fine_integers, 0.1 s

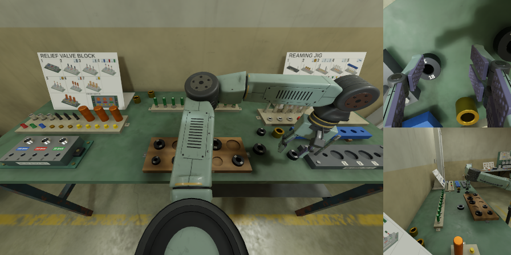R 516 -385 62, 0 1 -100, 49 87 1, 58. Base. Head 0 46. Camera 236 0 475, 69 0 -72, 0 -100 0
51609,-38518,6161,-7954,-30368,-146,5776,0,0,0,9,8036

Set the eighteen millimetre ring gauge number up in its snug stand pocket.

52111,-41318,5461,-9148,-30057,-15,5778,5,-1,1,1,8036
